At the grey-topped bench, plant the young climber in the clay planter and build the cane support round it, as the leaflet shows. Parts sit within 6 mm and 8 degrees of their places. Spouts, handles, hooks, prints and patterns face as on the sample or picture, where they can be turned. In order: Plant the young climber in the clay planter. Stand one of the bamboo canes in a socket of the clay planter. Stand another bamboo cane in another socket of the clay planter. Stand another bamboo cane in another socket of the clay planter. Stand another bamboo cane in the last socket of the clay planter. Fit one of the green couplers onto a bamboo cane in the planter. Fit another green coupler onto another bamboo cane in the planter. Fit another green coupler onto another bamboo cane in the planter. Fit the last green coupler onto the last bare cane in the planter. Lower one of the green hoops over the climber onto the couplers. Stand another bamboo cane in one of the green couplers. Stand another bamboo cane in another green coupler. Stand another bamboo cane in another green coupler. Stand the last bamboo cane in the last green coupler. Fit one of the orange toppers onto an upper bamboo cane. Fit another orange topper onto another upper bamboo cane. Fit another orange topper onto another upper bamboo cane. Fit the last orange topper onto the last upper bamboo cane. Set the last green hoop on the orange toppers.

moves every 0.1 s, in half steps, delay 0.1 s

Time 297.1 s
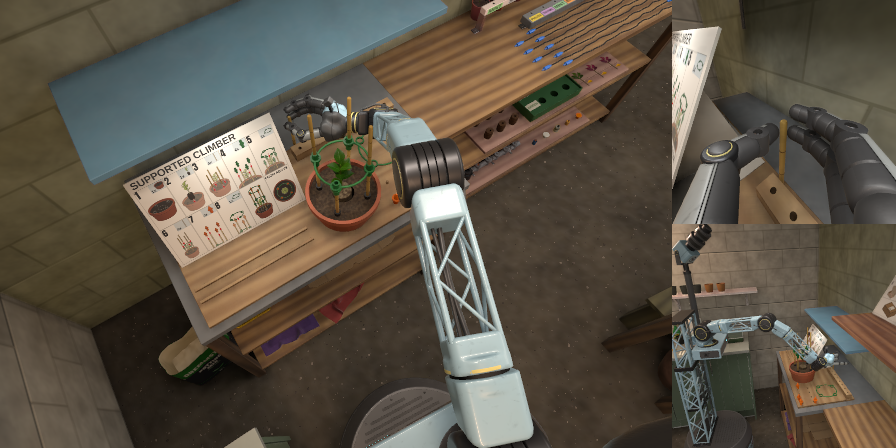C564 R458764462405521522523500597008t500482676i530514678m500513678r470621660e535675359

Rt500499500i500495500m500499500
Ri500495500m500500499
Rt500503499i500499499m500496498r500503497
Rt500510497i500496498m500492498r500501499
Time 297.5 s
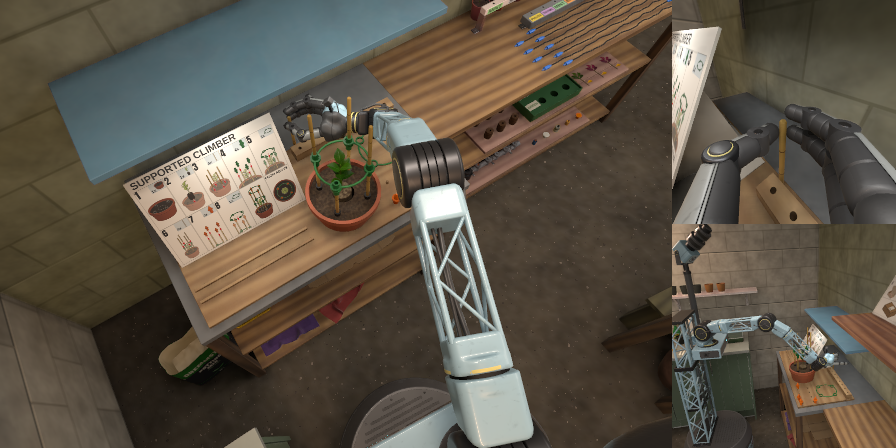C564 R458764462405521522523500597007t500482676i530509678m500513678r470621660e535675359

Rt500515494i500493496m500488496r500497503
R500496500t500515494i500492496m500487495r500494505
R500478500i500494497m500485494r500493506
R500460500t500512495i500497499r500493505
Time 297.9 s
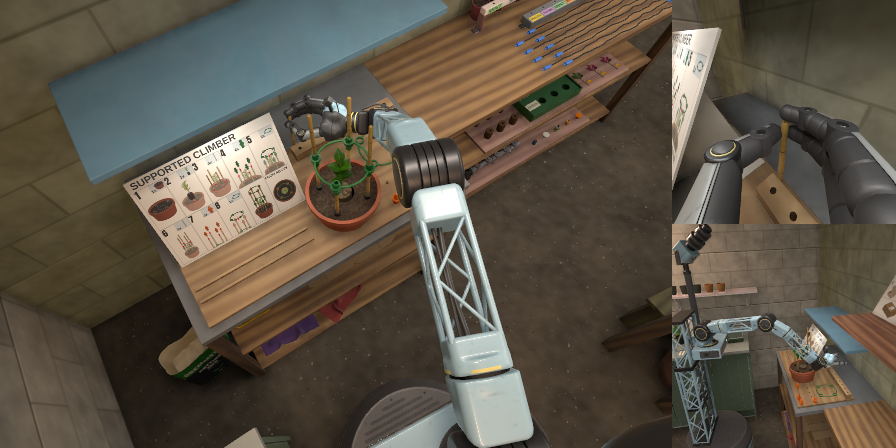C564 R458762462405521522523500597004t500486675i530501674m500513679r470615665e535674359

R500450498m500484493r500494504
R504452497500502498500r500494504
R522460497500506500500r500494504
R544466495500510502500
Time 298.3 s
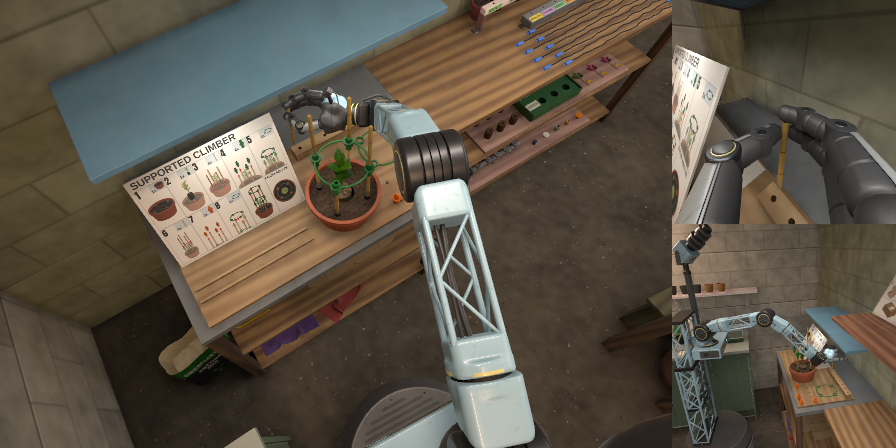C564 R459753462405521524524500597004t500486675i530500674m500513679r470608670e535667357

R571468491500512502500
R587462489500514502500
R599460485500514502500
R601458485500514502500
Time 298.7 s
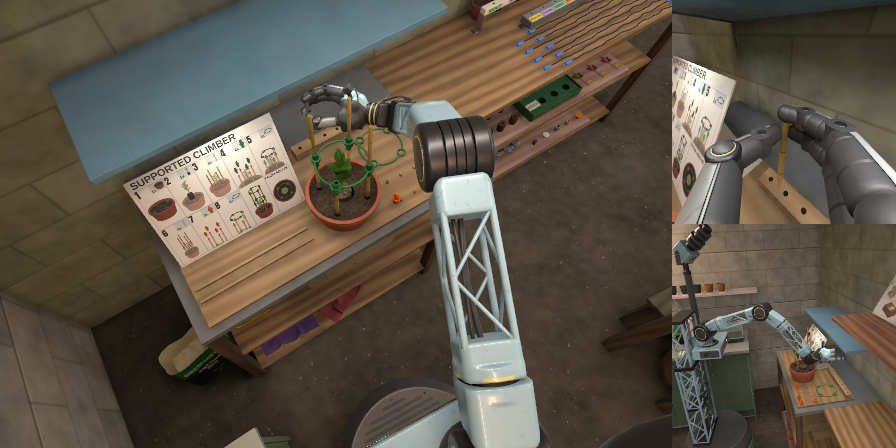C564 R475746460408520534534500594004t500486675i530500674m500513679r470605672e542654354

R601458483501514504500
R596454481501514504500
R596452479503514504500
R593448476503516504500
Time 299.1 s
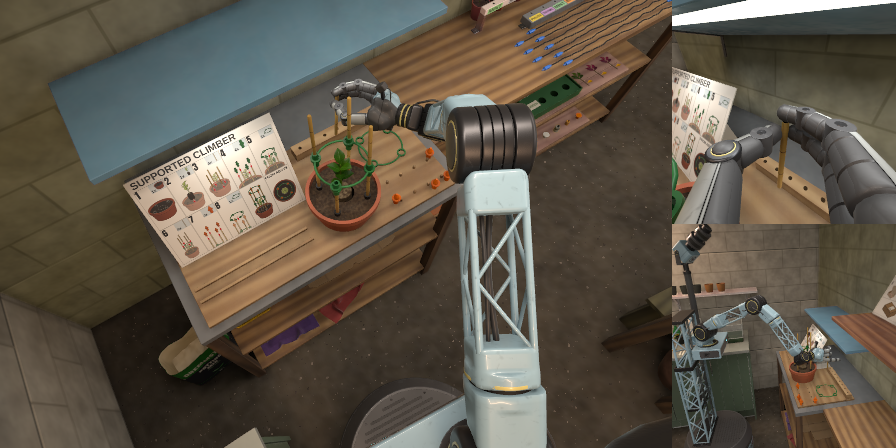C564 R499735456412517545546500589004t500486675i530500674m500513679r470605672e554637347

R591444472503518504500
R584438469503520504500
R577432464503524504500
R568428457503526504500
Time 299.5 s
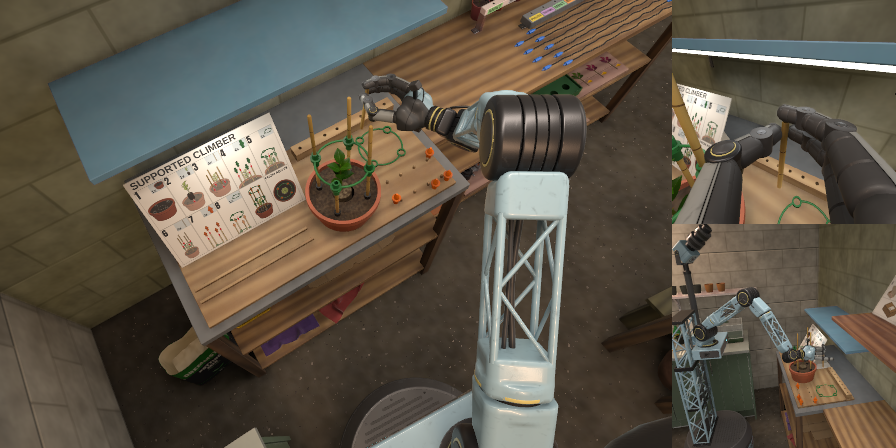C564 R518722449421513559560500580004t500486675i530500674m500513679r470605672e561621337

R551420450502528502500
R532416443502530502500
R505416439502532502500t500511496m500483493r500499500e470408408
R484420436502532502500
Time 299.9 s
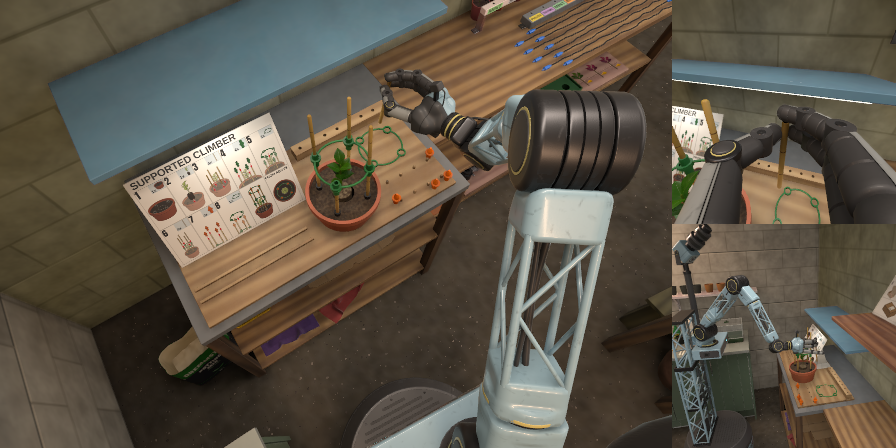C564 R527704438436511576576499564004t500486675i530500674m500513679r470604672e560602320

R461428433500532500500r500498501
R447434431498532498500r500496502
R437442431498530498500
R433450433498526498500
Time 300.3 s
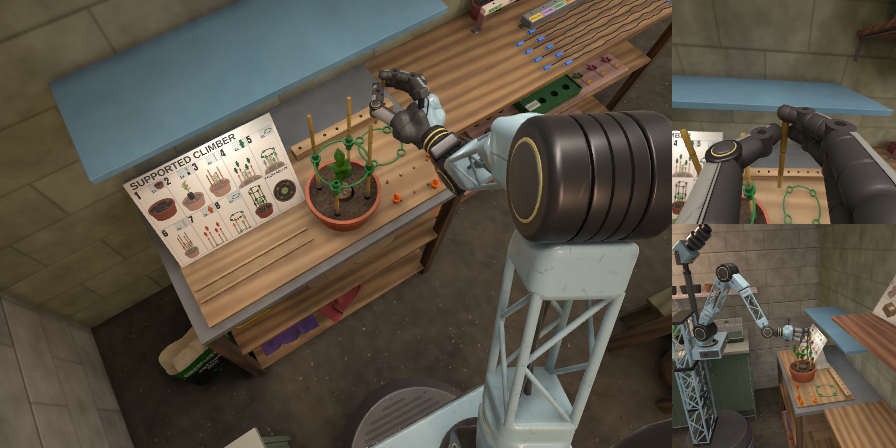C564 R518690423455512589589499545004t500486675i530500673m500513679r470600674e550586297

R434462439496524499500r500497501
R434470441496524499500
R437476443496522499500r500497501
R441482446495520497500r500497501
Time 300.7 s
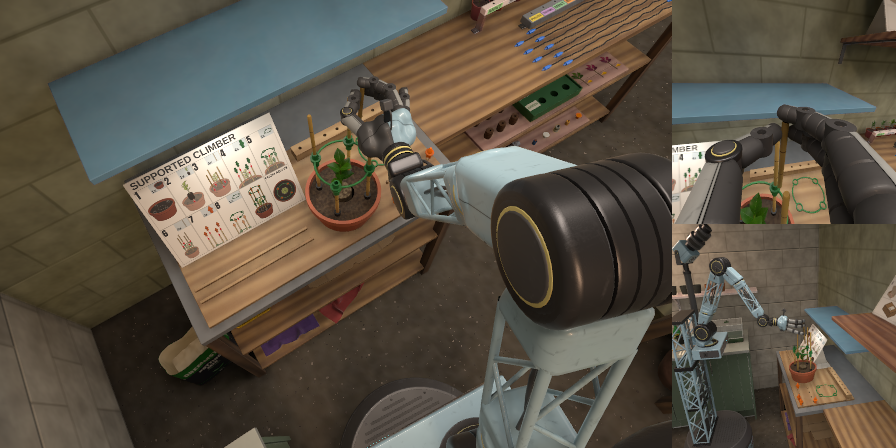C564 R505683410472514595596499529004t500486675i530500673m500513679r470597675e543579280

R445490448496520499500
R449496447496520499500
R455504444494520499500
R461514441494522499500
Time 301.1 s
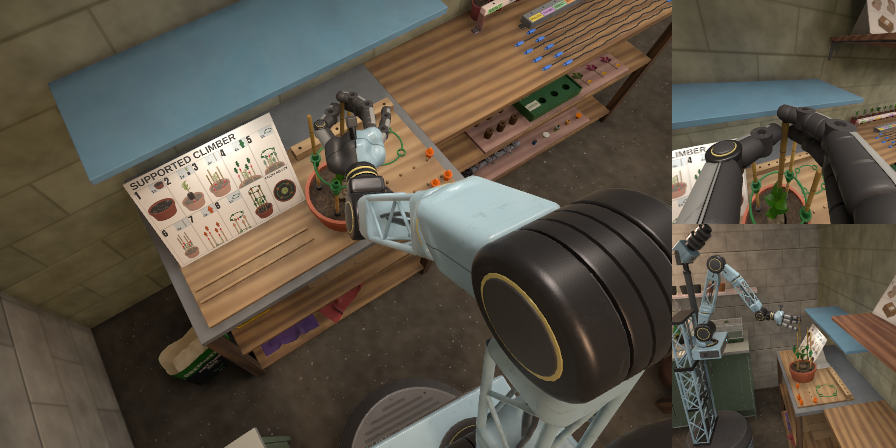C564 R495682399486518597599499515004t500486675i530500673m500513679r470595676e538576271

R472530450496522499500
R482542462496520499500
R491544479498516500500
R497536490500510500500
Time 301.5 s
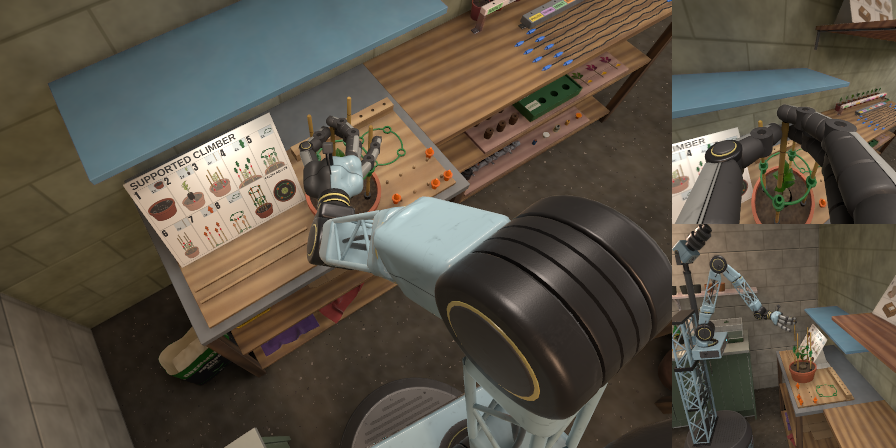C564 R491690390500521598600499500004t500486675i530500673m500513679r470595676e531578273

R500522498
R500508500
hold
hold
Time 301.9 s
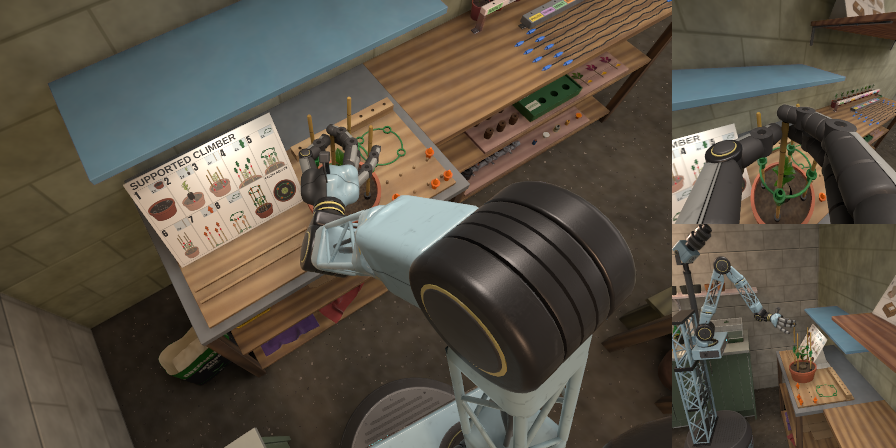C564 R491693389502521598600498499004t500486675i530500673m500513679r470595676e529579275

hold
Rm500482492
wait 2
R502504500
R504510499
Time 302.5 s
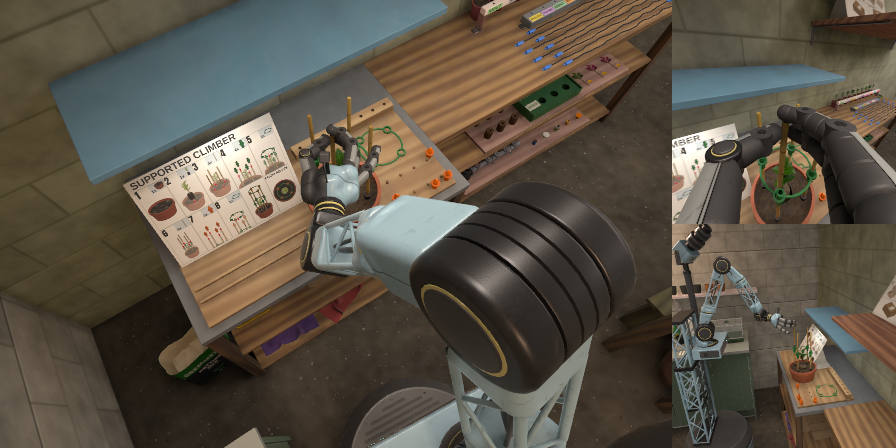C564 R491693389502521598600499499004t500486675i530500673m500513679r470595676e528580275

R504514501
R502518502
R502520500
R502520500
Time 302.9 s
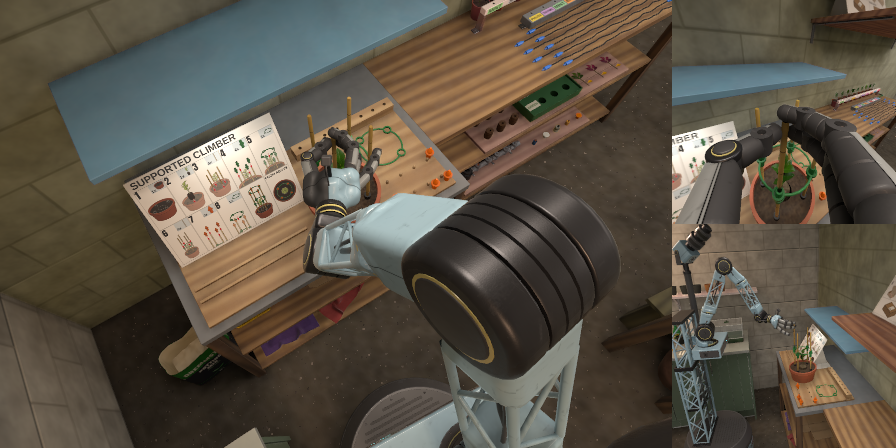C564 R491697390501521598600498499004t500486675i530500673m500513679r470595676e527581278

R500518500
R500514500
R500512500
R500512500
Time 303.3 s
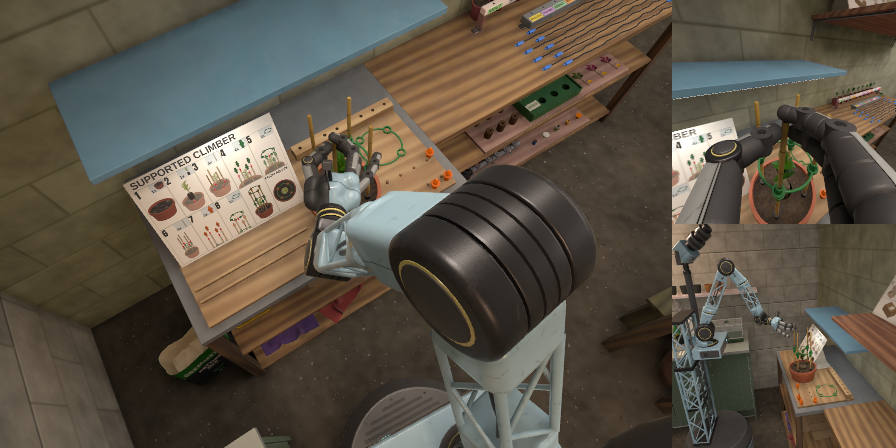C564 R491700390502521598600498499004t500486675i530500673m500513679r470595676e525583281

R500508500
hold
hold
R500514498
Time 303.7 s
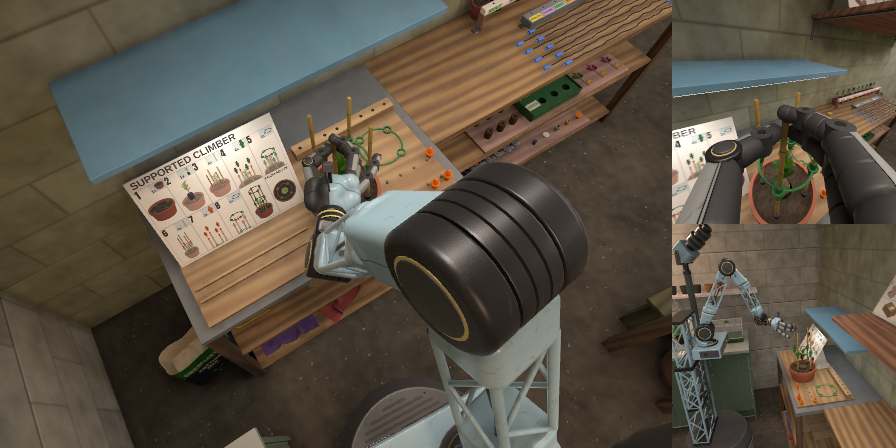C564 R491701390502521598600498499004t500486675i530500673m500513679r470595676e524583282

R498526498
R496536501
R498538500i500499500m500481492
R500530500
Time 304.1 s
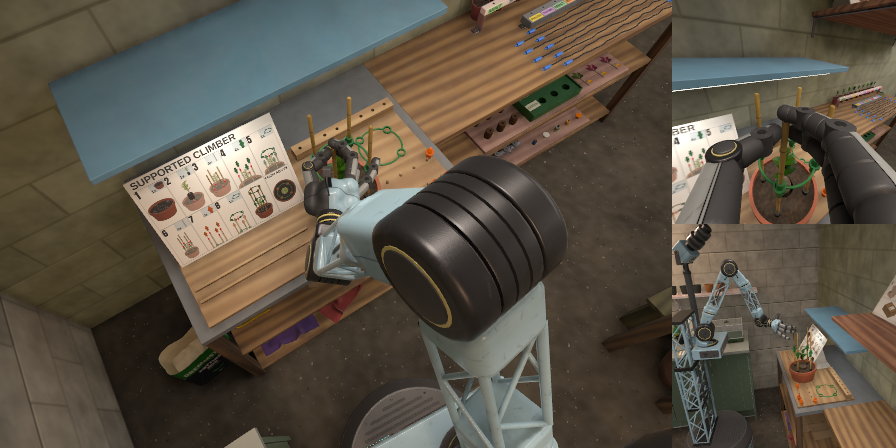C564 R491705389502520598600498499003t500486675i530500673m500513679r470595676e522585285

R500520500
R502518500t500513494m500485494
hold
R500512500
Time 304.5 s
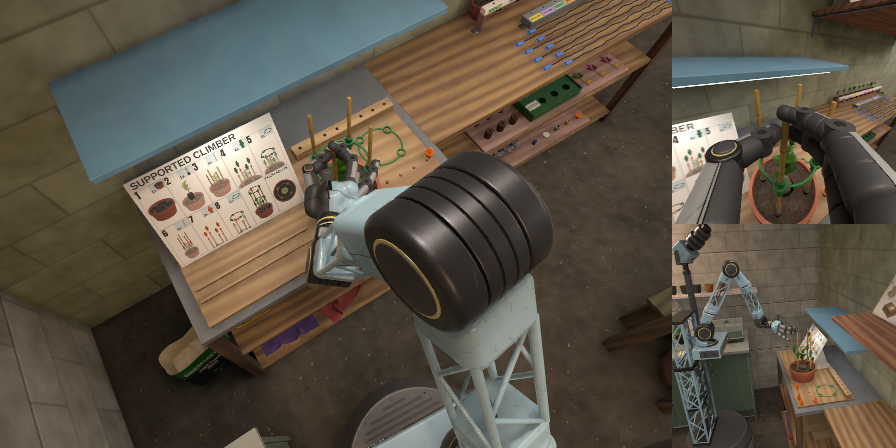C564 R491706389502520598600499499003t500487675i530499673m500513679r470595676e520586287

R500508500
R500504500
R502500502
hold
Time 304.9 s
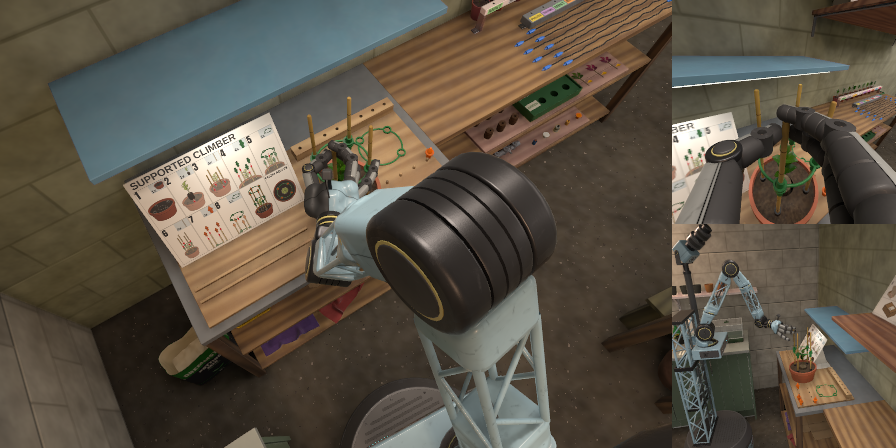C564 R491706389502521598600498499003t500487675i530499673m500513679r470595676e521586286

R500500500
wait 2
Rt500508497i500501501m500489496
R500498500t500503499i500501500m500496499
R500496500t500499500m500500499
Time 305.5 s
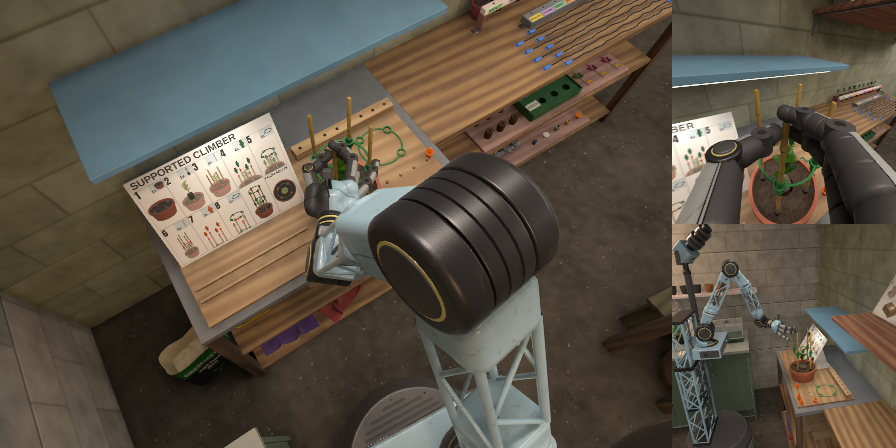C564 R491706389502521598600498499004t500486675i530500674m500514680r470595676e521586286

R502494498m500500499
R502492488i500501500m500500499
R500492474t500499500i500502500m500501500
R499492466t500497499i500504500m500503500
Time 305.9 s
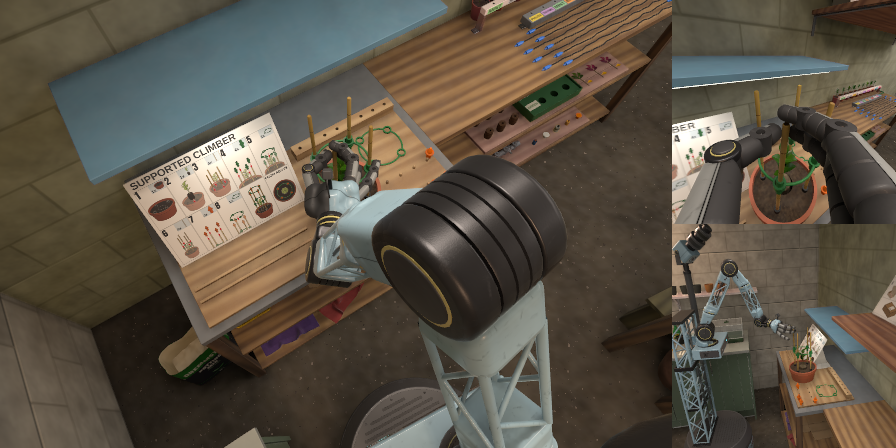C564 R491704387502521598600499499008t500485675i530501673m500516679r470595676e522584283

R501494465496500501500t500492500i500511502m500506500r500510495
R508500472492500501500t500491500i500516503m500507499r500519489
R513504480490500500500t500494501i500515504m500504499r500520488
R510504488492500499500r500518488
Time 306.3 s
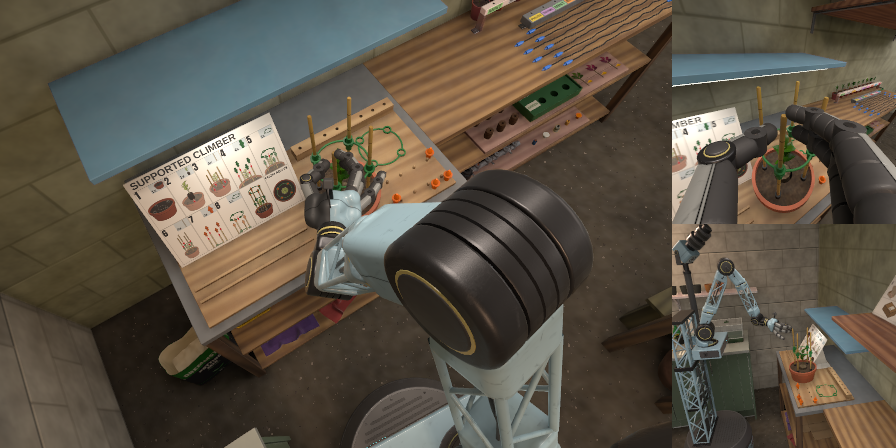C564 R492704381501525597600499499020t500478675i530513676m500522679r470608669e524582279

Ri500506502r500511492
Rr500507494
hold
Ri500502500
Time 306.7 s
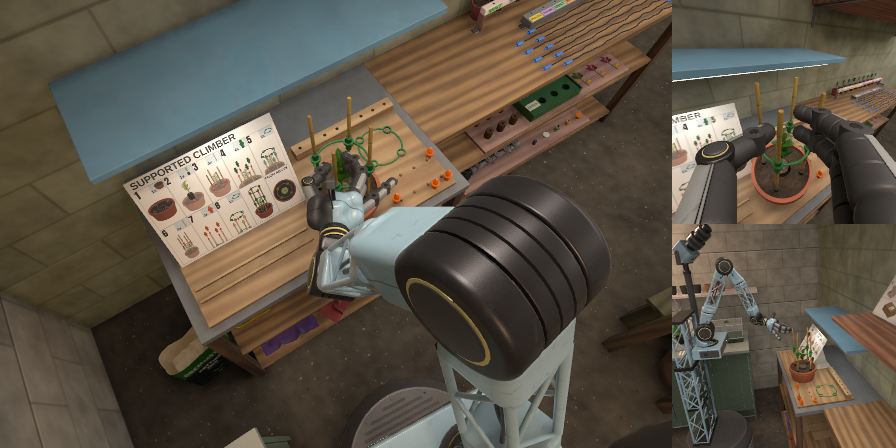C564 R493704380501527596600499499022t500476676i530521678m500522678r470623658e526581277

Rt500490504i500515504m500509503
Rt500468507i500547505m500532506r500501499
Rt500445503i500577493m500549503
Rt500446498i500581477m500552497
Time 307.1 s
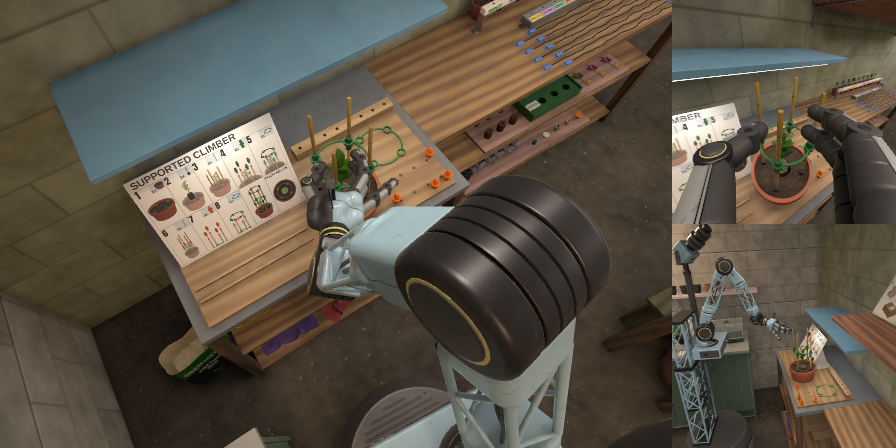C564 R493704380501527596600499499080t500448683i530568684m500552684r470624657e526581277

Rt500458493i500555475m500539494
Rt500478494m500521495
Rt500490496i500511491
Ri500505496
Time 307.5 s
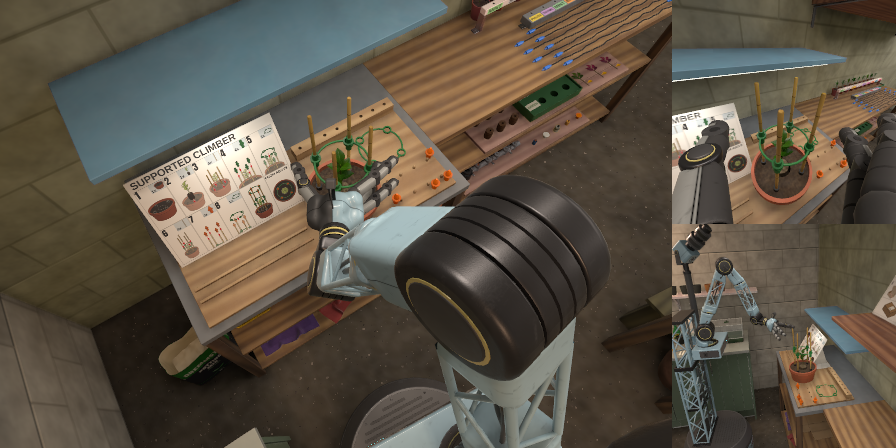C564 R493704380501527596600499499152t500410677i530622659m500590679r470624657e526581277

R502502502t500499499m500499500
R515514506494498501500t500503499m500495500
R530530510486494500500t500507500m500492500
R549544515478490499500t500509499m500491499
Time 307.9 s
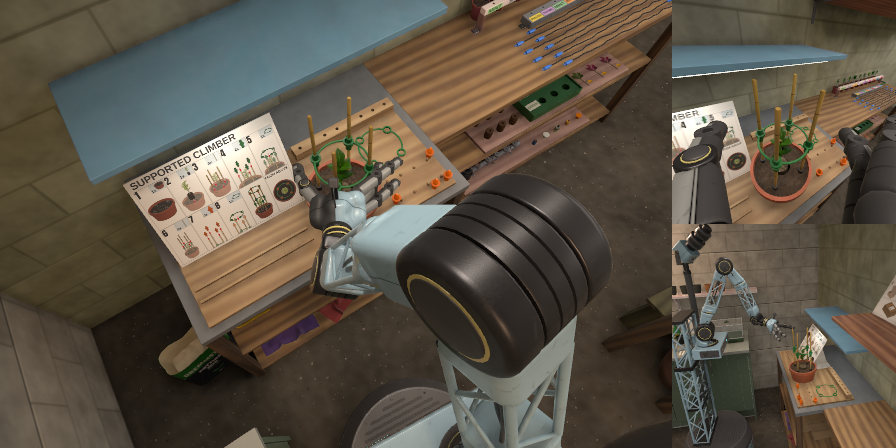C564 R495707381500530595600499500151t500411676i530625657m500586679r470624657e527581278

R563554517471488498500t500510499m500491499
R574558519467490499500t500509500m500490500
R578558520465490497500t500508500m500490500
R578558522465490497500t500507500m500489500
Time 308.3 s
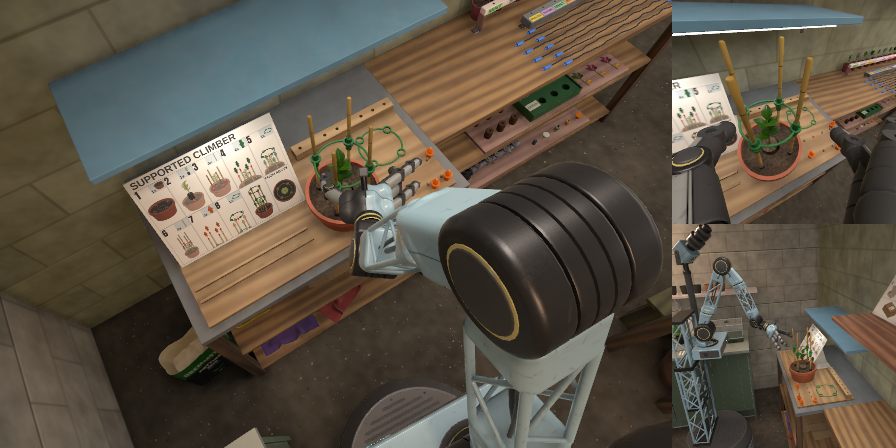C564 R510720385493552585600499509124t500424676i530625657m500572678r470624657e537580281

R582560522465492497500t500506500m500489500
R583560524465494495500t500507500m500489500
R583558526465496495500t500507500m500489500
R581558530467498495500t500508500m500489500
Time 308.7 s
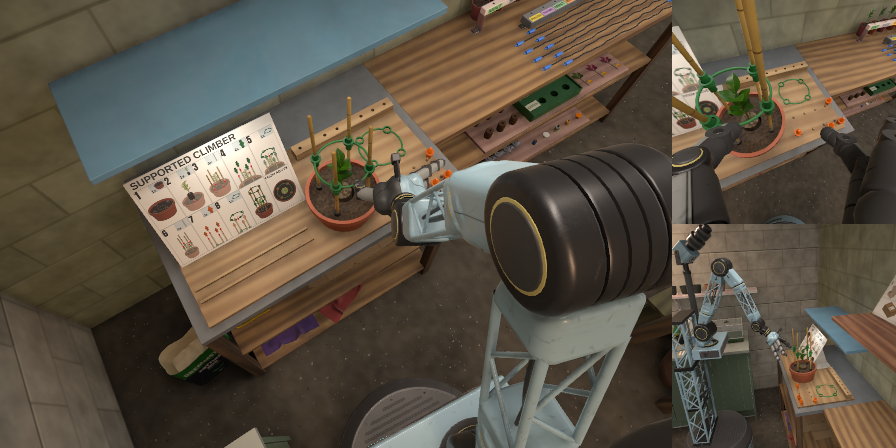C564 R528734389491572569599499514103t500431676i530625657m500558678r470624657e546582289

R580558532467500495500t500509500m500489500
R576560535467502497500t500509499m500489495
R577558539469504497500t500509500m500489490
R575560543469506497500t500509500m500489486
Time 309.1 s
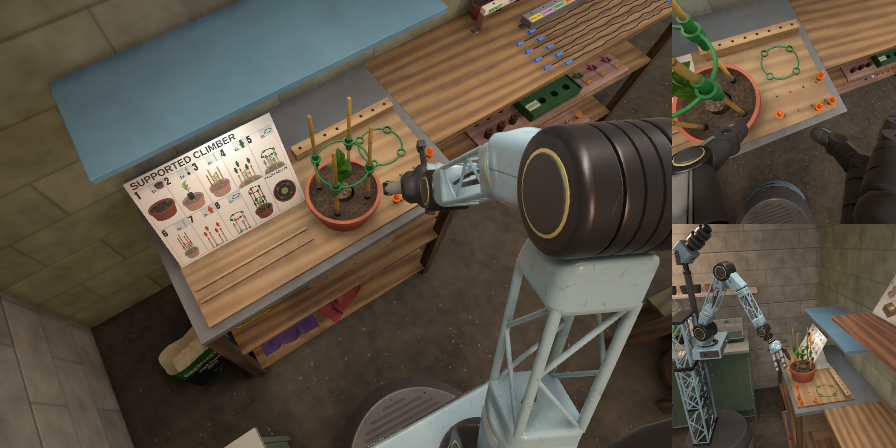C564 R545747396494586550599500513078t500441676i530625657m500542673r470624657e557588302

R570560546469508497500t500509500m500490487
R566562550471508496500t500509498m500496493
R565562555471510496500t500510493m500497497
R560562560471510498500t500511488m500497499e521572582
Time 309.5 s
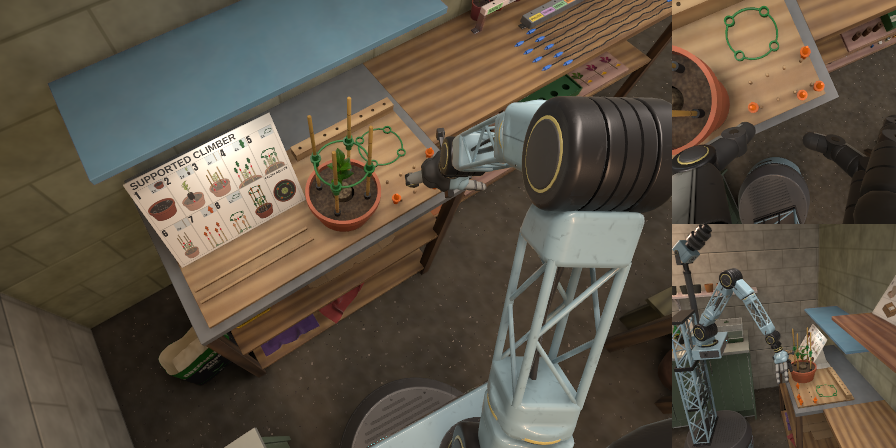C564 R560761406498595530600500506058t500452674i530625657m500534661r470624657e563601318

R555562566471510498500t500511484e523580582
R553562571473510498500t500510488
R545560572478510499500t500505498m500497499
R538558573482508499500t500499505i500497502m500492497r500496504
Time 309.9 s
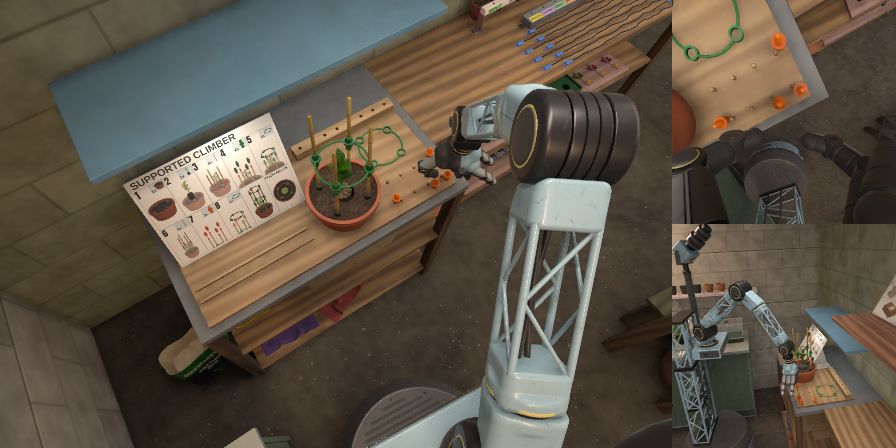C564 R572774421500600510600500499041t500466659i530625657m500530660r470624657e568620336

R531552568484506500500t500496502i500499500m500501500r500501500
R522540553488506500500t500500497i500501499m500502501
R516526536494504499500t500503496r500501499
R507510517t500501499m500499500
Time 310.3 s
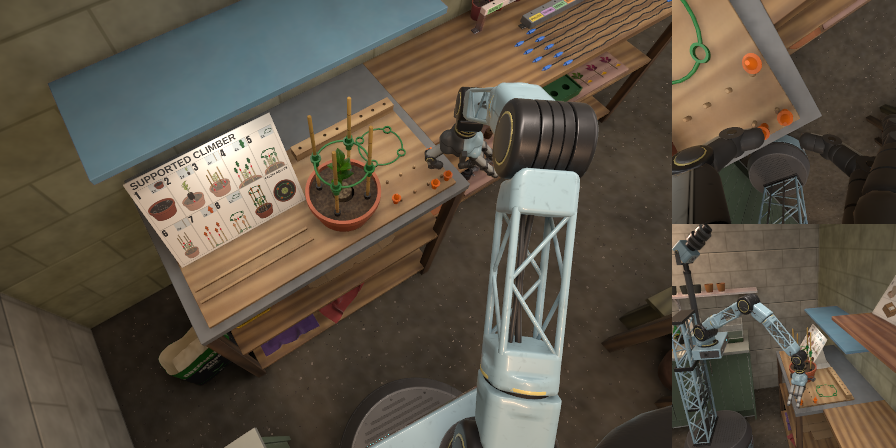C564 R577783432500600499600500495041t500465659i530625657m500530660r470623658e569637347

Rt500503499i500495505m500493497r500498501
Rt500501499i500499500m500501500r500502498
Rt500502498m500501500r500503497
Rt500501499i500503497m500504501
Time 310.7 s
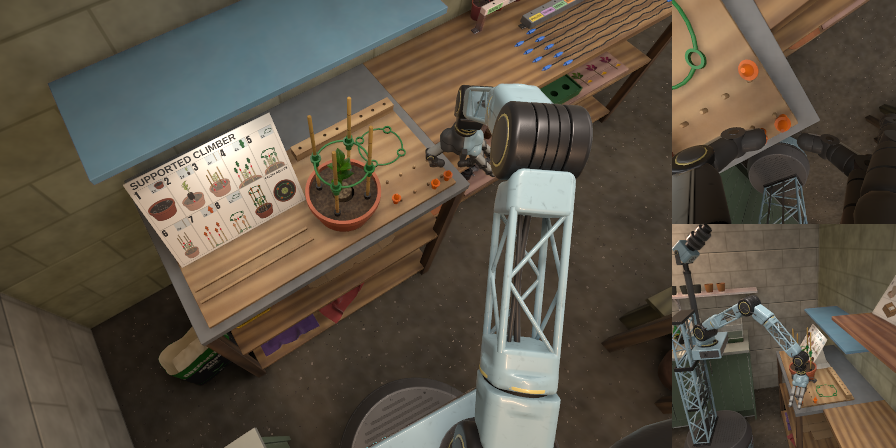C564 R577784433500600500600500495038t500467658i530622658m500528659r470620661e569637347

Rr500505496
Rm500502501
hold
Rr500501499
